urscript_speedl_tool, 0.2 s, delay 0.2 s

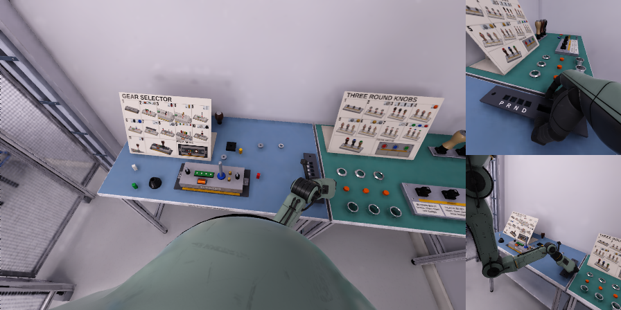R 370 776 400, 3 84 53, 99 3 -10, 32, tips 21 20 132, 22 89 131, 8 54 77, -14 52 69. Base. Camera 1647, 0 81 58, 100 0 0

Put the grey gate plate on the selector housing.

speedl(in_tool([0.133, -0.073, -0.160, 0.10, 0.00, -0.17]), a=5)
rq_move(218)
set_thumb([0.000, 0.000, 0.000])
set_index([0.000, 0.000, 0.000])
set_middle([0.000, 0.000, 0.000])
set_ring([0.000, 0.000, 0.000])
set_base([0.000, 0.000, 0.00])
